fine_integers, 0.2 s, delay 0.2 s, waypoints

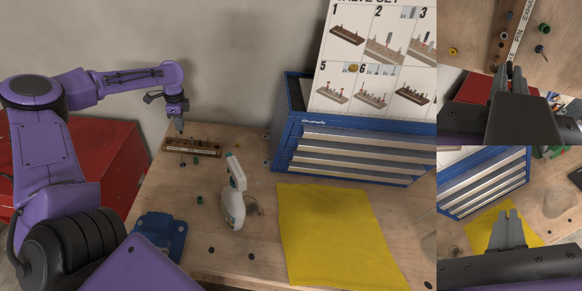R 461 -227 1272, 76 7 -64, 9 -100 -1, 4. L 501 494 1022, -1 -1 -100, -83 -56 1, 11. Base. Head 35 48. Camera 115 45 1546, 55 38 -74, 57 -82 0
46148,-22713,127226,-28055,-1191,-13111,399,50091,49374,102159,27615,-14757,-26,1095,0,0,0,6093,8384

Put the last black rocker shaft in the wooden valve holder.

46155,-22719,127221,-28054,-1191,-13105,393,51879,50358,97554,27172,-15622,30,842,34,-2,12,6071,8379
